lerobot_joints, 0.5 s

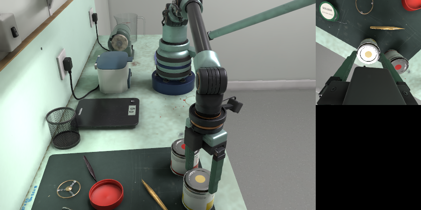R joints -46 65 42 73 61, 403 418 87, 0 0 -100, -26 -97 -1, 69. Camera 780 643 544, -62 -58 -54, -68 73 0
{"j1.pos": -46.0, "j2.pos": 64.6, "j3.pos": 42.4, "j4.pos": 72.7, "j5.pos": 60.9, "grip.pos": 86}

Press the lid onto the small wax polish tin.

{"j1.pos": -46.0, "j2.pos": 65.2, "j3.pos": 41.8, "j4.pos": 72.9, "j5.pos": 61.2, "grip.pos": 100}
